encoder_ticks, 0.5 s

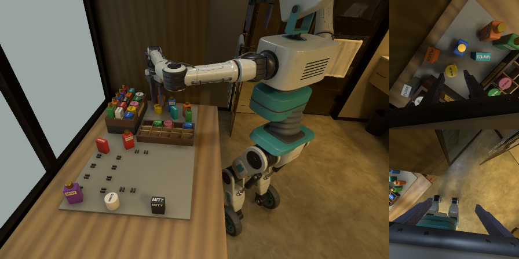R joints 152 20 -113 86 -34 99 -122, 363 -87 442, 0 0 -100, 0 -100 0, 128. L joints 74 75 -76 90 87 -89 -65, 440 479 89, 0 -1 -100, -98 -20 1, 57. Torso joints 354. Base. Camera -470 880 664, 64 -47 -61, -55 -83 6
3779,2275,760,3023,1664,3173,657,128,2891,2906,1184,3072,3034,1039,1314,57,354,0,0,2048

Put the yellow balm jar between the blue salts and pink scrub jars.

3778,2275,760,3023,1664,3173,657,128,2883,2881,1178,3056,3017,1052,1356,58,354,0,0,2048
